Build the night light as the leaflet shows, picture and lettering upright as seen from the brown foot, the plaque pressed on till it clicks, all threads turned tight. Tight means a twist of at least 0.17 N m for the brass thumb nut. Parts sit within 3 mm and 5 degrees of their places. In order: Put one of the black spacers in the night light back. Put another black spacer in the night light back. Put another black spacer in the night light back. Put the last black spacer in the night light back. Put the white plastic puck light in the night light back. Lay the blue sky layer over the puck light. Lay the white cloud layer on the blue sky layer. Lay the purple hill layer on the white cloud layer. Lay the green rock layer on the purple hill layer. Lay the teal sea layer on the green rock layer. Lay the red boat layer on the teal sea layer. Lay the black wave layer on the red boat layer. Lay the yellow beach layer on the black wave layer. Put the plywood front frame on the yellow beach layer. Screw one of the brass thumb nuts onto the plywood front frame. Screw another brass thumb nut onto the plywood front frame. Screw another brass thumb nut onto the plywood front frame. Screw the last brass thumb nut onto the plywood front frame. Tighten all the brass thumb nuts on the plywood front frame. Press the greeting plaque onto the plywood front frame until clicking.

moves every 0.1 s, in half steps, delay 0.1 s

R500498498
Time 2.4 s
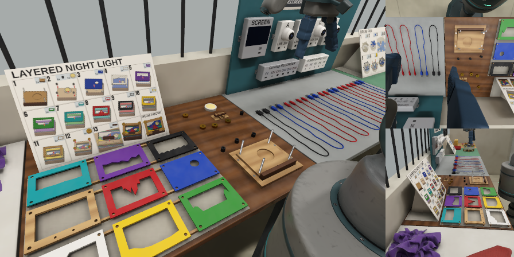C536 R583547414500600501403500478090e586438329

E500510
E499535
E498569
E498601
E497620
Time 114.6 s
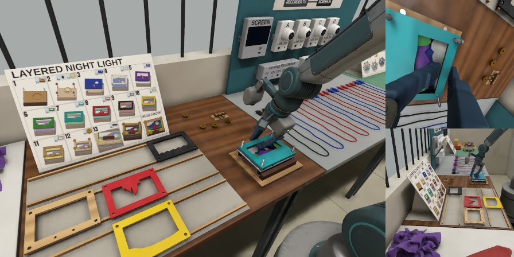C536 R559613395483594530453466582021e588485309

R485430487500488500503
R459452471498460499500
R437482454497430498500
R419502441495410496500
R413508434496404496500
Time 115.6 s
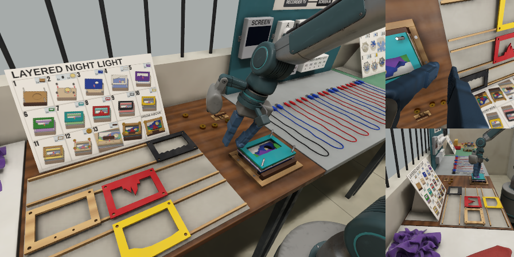C536 R528601372473596499404473491024e586485306

R417510433499404498500
R417510433501404498500
R416510435501404498500
R417510435501404499500
R418510437502404499500
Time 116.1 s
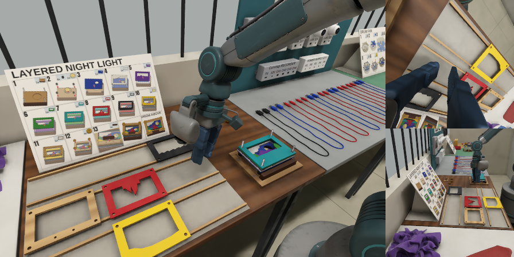C536 R506603355487597482445478420024e572488314

R419510438503404501500
R420510438502406501500
R426508443502412502500
R435510451502424502500
R457526466501448502500
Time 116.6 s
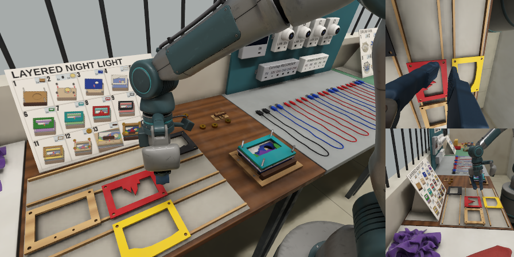C536 R484606339505598482525481405024e553494315

R477540482501472503500
R492530494
R499512497
R504502498
hold
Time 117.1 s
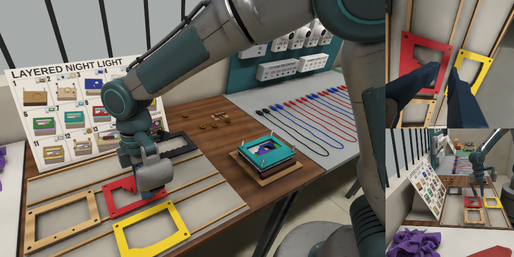C536 R477613335509598485549482415024e545498315

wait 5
R503496499
hold
hold
R503498499
R503502499
R503516499
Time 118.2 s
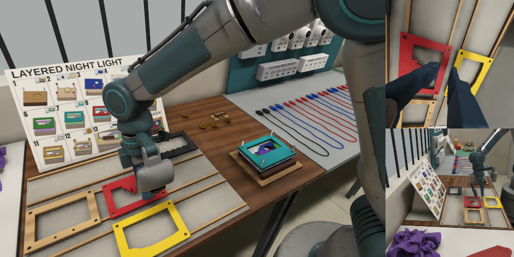C536 R478613335509598485549482414024e546497315

R503530499502500501500
R501534498
R502528497
R501524498
R503520499
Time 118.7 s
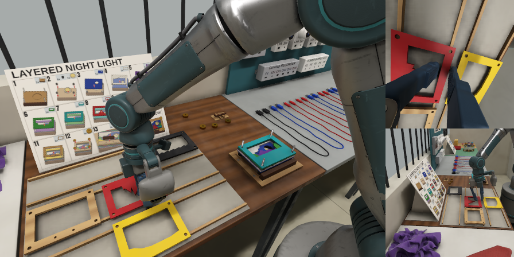C536 R478621335508599485549483414024e542499316

R503510499
R503502499
hold
hold
R501496498499500502476
hold
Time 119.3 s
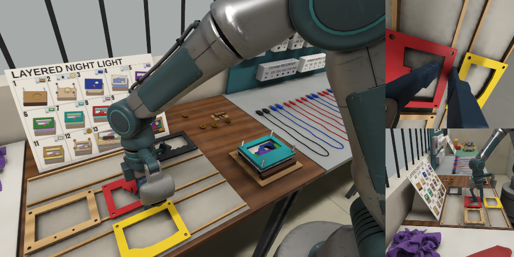C536 R478624335508599485549483414024e541500316

hold
hold
hold
hold
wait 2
R503474499
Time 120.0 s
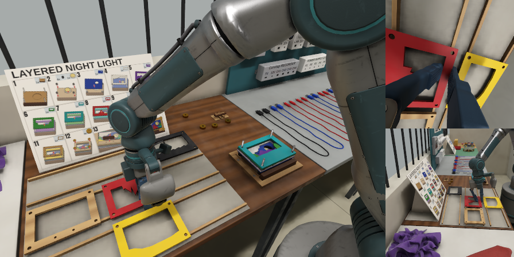C536 R477624335508599485549483414017e541500316

R504450500
R511432504502504501500
R521432512501516498500
R538444526501544498500
R556464540500572500500
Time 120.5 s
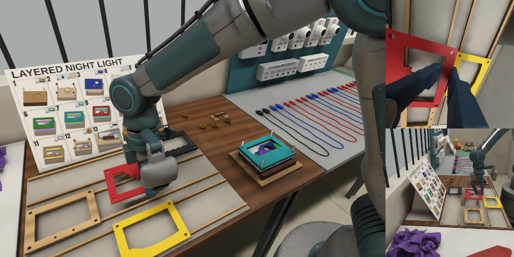C536 R480610337506599485541484410017e548496314

R571476549500588500500
R576478554498592500500
R578478555500592500500
R578480557500592500500
R578480556501592498500
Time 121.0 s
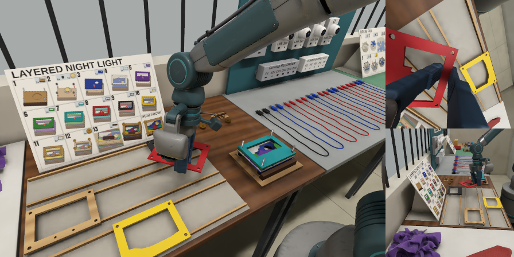C536 R499604351492598483463482409017e566489314

R578480557501592497500
R579480559502592499500
R579480559501592499500
R578480559501592498500
R579480559503592499500
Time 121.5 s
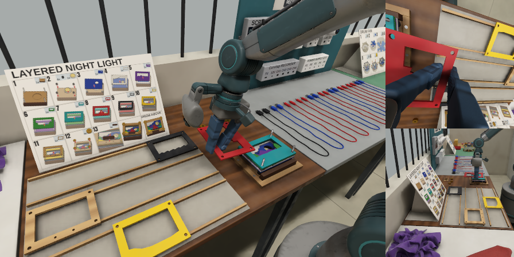C536 R519599366482598493407481468017e581486309

R580480559502592499500
R582480560502592498500
R582480560502592498500
R580480559503590497500
R576482555503586496500
